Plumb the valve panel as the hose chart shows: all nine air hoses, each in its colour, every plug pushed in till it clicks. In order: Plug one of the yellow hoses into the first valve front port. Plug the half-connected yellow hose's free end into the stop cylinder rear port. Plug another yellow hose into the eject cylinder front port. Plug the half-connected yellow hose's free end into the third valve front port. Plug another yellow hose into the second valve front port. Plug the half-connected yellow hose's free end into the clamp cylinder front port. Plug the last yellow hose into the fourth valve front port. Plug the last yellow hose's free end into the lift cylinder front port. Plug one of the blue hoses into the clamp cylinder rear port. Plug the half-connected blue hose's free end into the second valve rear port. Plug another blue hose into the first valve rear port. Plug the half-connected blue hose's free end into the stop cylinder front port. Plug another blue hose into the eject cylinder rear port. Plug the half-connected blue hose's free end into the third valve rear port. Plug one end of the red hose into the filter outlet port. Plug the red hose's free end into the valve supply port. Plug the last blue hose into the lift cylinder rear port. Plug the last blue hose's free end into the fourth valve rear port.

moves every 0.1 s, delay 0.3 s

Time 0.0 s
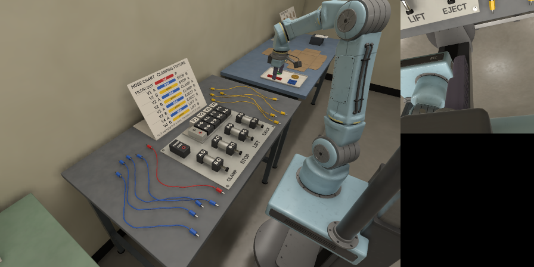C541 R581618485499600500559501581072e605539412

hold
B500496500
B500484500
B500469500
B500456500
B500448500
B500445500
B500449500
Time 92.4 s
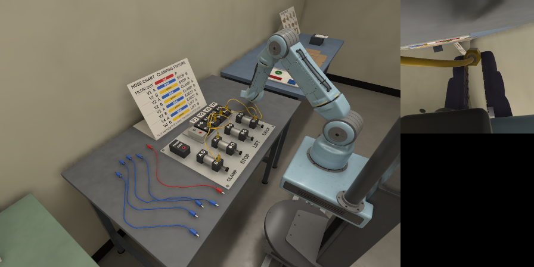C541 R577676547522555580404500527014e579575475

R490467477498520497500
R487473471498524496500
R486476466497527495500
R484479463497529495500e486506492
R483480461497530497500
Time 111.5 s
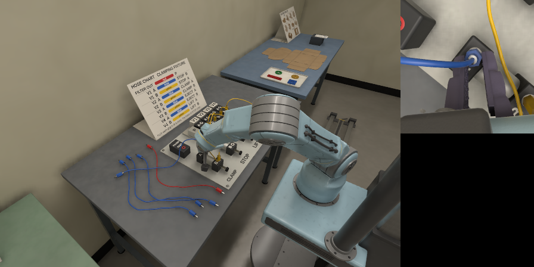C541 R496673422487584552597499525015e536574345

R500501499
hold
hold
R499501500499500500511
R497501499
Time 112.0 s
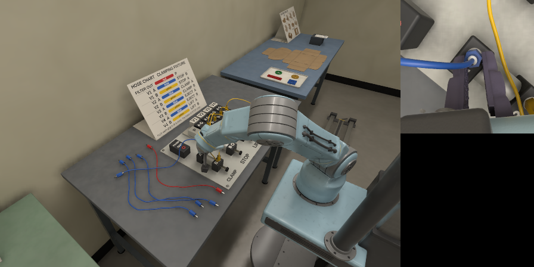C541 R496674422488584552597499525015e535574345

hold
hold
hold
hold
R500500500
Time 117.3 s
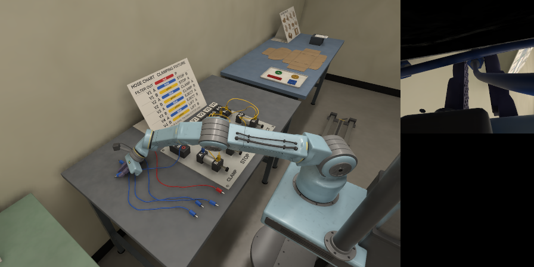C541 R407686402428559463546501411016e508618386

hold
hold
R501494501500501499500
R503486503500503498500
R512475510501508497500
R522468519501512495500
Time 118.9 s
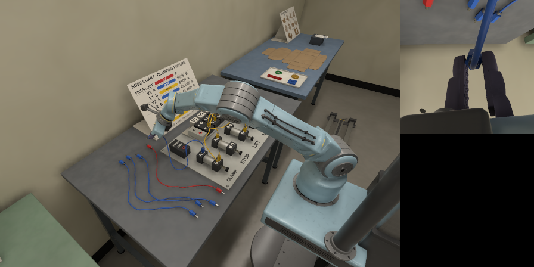C541 R443657434442581499495496400015e522583378

R542491551498503476500
R545492550498502475500
R549492548497500474500
R552494546497500473500
R554497542498499473500e500520539
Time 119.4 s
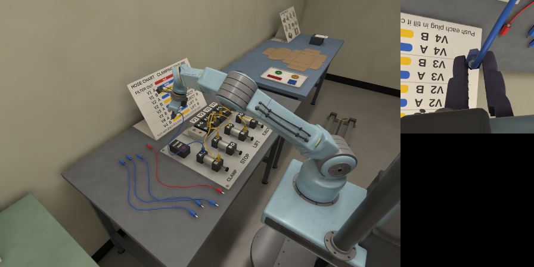C541 R466650461478598501483498401014e523583392

R554502538498498474500e500522535
R550514534498498476500
R543527528498498480500
R528536518499497486500
R514538509500497492500
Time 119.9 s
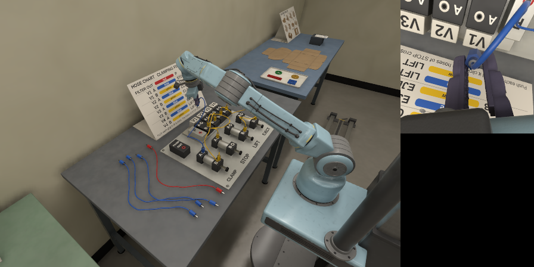C541 R492648481521598497485501401014e523591413

R504529503500498496500
R501518501
R500508500
hold
hold
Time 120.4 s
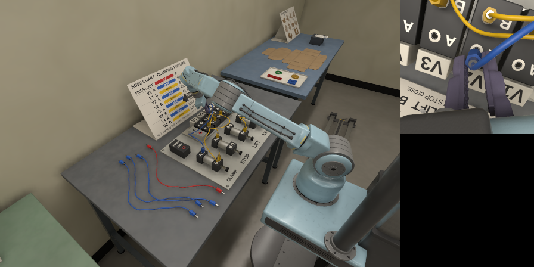C541 R505665490543590497489502401014e520603420

hold
R500502500500499500500
R499505500499499500500
R499507500
R500508500
R500507500
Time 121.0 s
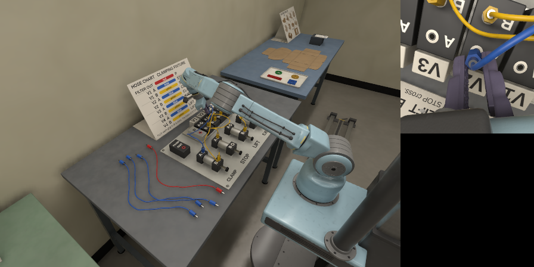C541 R505667490543590497490502401014e520605420

R499506500
hold
hold
hold
R500507500
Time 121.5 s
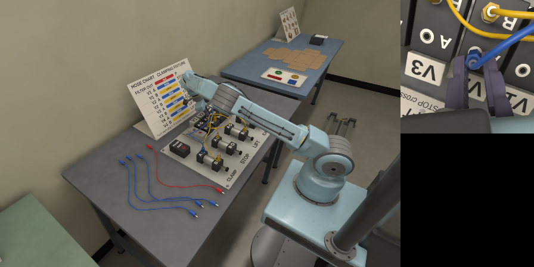C541 R505670490543590497490501400015e520607421

R500511500
R500514500
R500515500500500501500
hold
R500509500
R500505500
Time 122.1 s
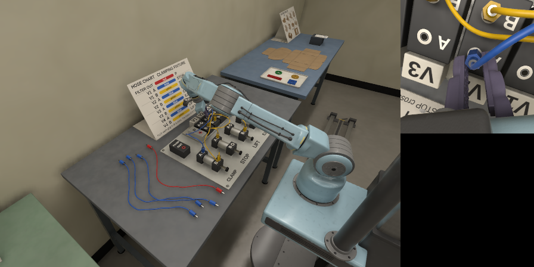C541 R505672490543590497490501400014e519608421

R500502500
R500501500
hold
hold
R501500501500500500511
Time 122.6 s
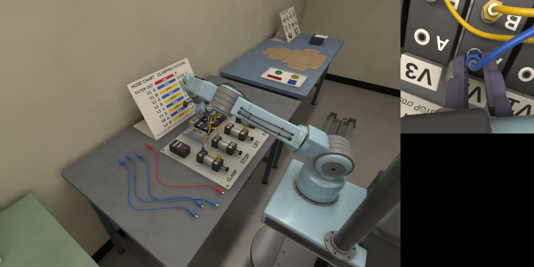C541 R505673490543590496490501400014e519608421

R501500502
hold
R500500501
hold
hold
hold
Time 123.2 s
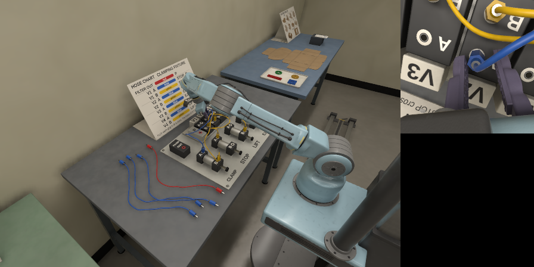C541 R505673490542590496490501400026e519608421

hold
R497493500
R494484501
R489470502
R486457502
R488449496500496502500
R493450490501490505500
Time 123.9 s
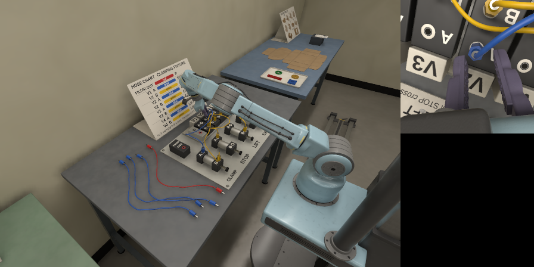C541 R504670491542591497490501400026e520607422

R496461480501484508500
R497476472500478510500
R497488467499475511500
R496494465498474511500e514460458
R496498464496474511500e518464465
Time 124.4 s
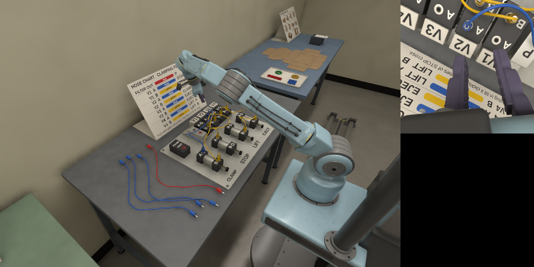C541 R498645485534594504508502400026e524592416

R496500463495474511500
R496500462494474511500
R496500459493474510500
R497500456492474509500
R498499453491473509500
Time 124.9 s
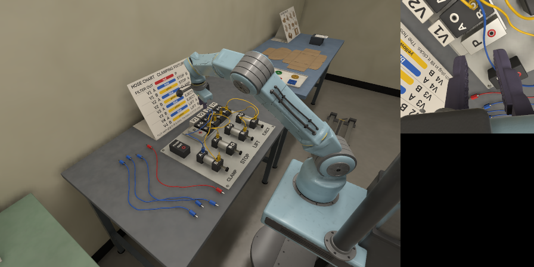C541 R496643465509599509554503416026e533570396

R498500450490474508500
R498500445489474506500
R499501441489474505500
R500502440488474504500
R501505441487473503500
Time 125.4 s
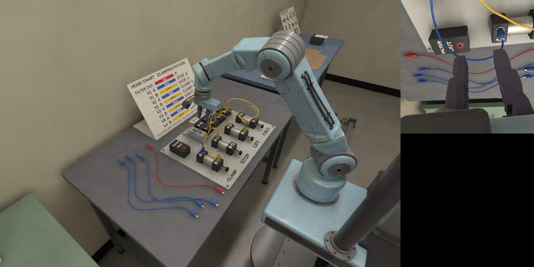C541 R495643440491599493588505452026e548556390

R501509443487473501500
R502512447487473499500
R502515450488474498500
R503518454488474497500
R504520457489473496500
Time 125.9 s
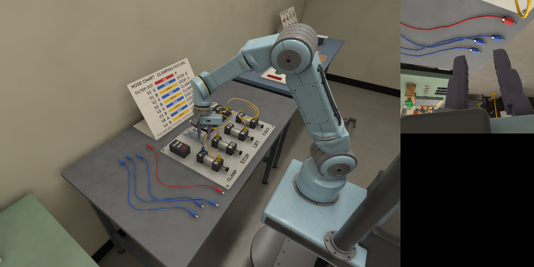C541 R495645408496594467600504499026e555551388

R503522460490473495500
R504523461490473494500
R504523462491474493500
R504524463492474492500e470527488
R504525466493475491500
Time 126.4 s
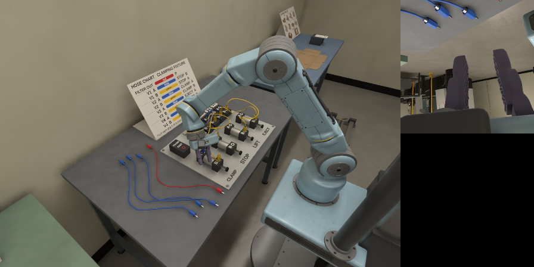C541 R497656384523585453588503548026e545557388

R503525470494477491500
R502521478496482494500
R502515488498489497500
R502507495499495498500
hold
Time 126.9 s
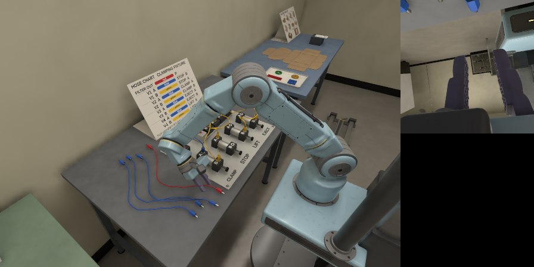C541 R499669365556572460557500582026e529572382

hold
hold
R502506500498500498500
R506513500497500494500
R509520500495500490500
R512523499493500489500
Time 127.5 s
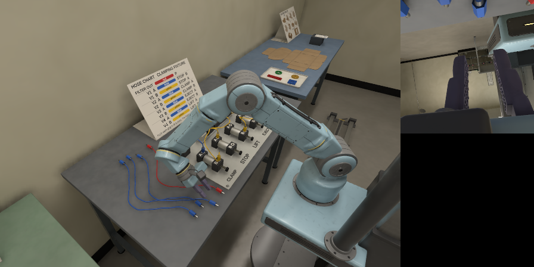C541 R500672363561571463551500586026e526577381

R510523499494500491500
R507519499496500494500
R504513499498500497500
R502508499499500498500
R501504500
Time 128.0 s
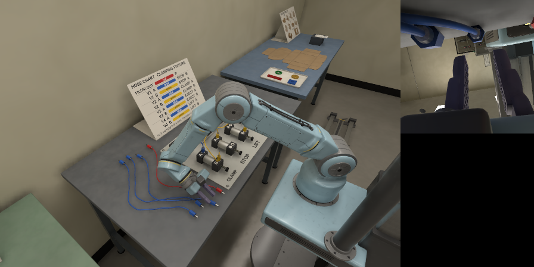C541 R504681363570558458551500586026e519588385

R500502500
hold
hold
R500500500500500500475
hold
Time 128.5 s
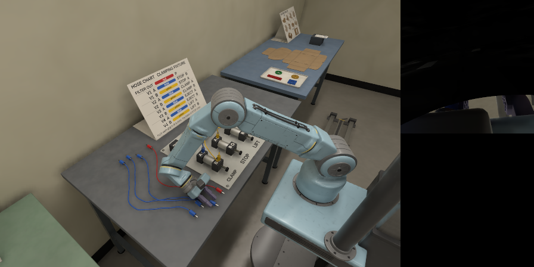C541 R506686363573553456551500586026e516593386

hold
hold
hold
hold
hold
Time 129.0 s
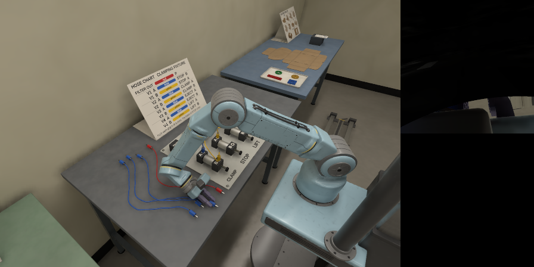C541 R506686363573553456551500586015e516593386

hold
R500493500
R500484500
R500469500
R500456500
R498449499502502501500
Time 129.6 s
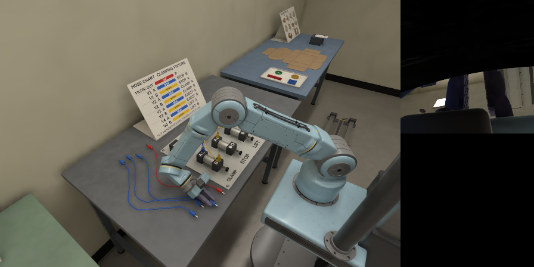C541 R506685363573553456551500586014e517592386

R496450498503504504500
R493457500505506510500
R492465507507509515500
R491472522509512518500
R492475537511514520500
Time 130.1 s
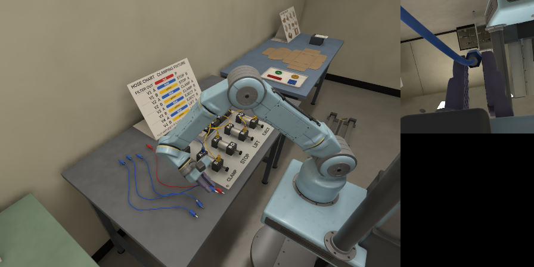C541 R504660362568558455555500584014e527575386

R492479548512517519500
R492482553513519516500e532476504
R492484558515520514500
R492485559516520513500
R493487560517520512500
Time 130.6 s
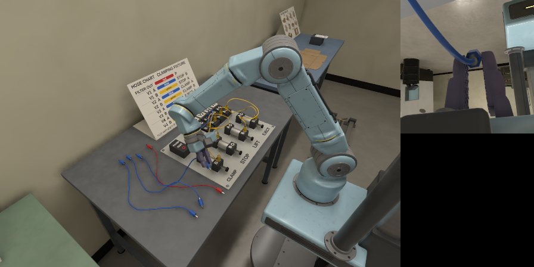C541 R500646380532584456574507567014e546556387

R493489561518519510500
R494493562519519508500
R495497564520519506500
R496500566522518504500
R497503566523517502500
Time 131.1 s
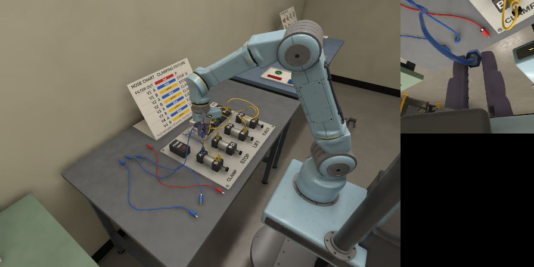C541 R496639409501597477591509541014e558549389

R498506567523517501500
R499508565522516499500
R500513563522515498500
R499520559521513497500e458533497
R499531548517510496500
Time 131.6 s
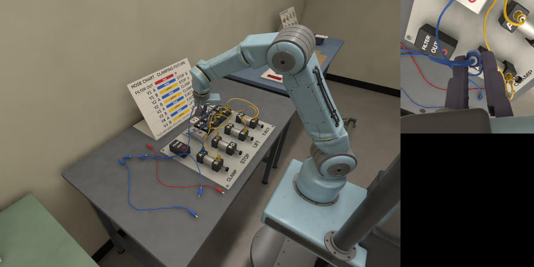C541 R494640449494597522600504508014e553552389

R499542534513507497500
R500545519508503498500
R500542508504500499500
R500531501
R500519499
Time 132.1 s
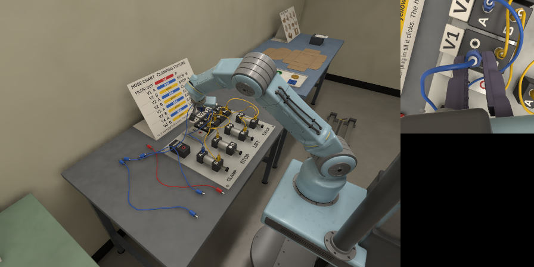C541 R494655475505586550599500489014e533569390

R500509499
hold
hold
hold
hold
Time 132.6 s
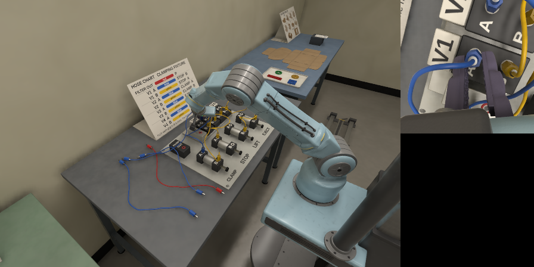C541 R494667476506585552599500489014e526577391

hold
hold
hold
R500502500
R499505499500499499500
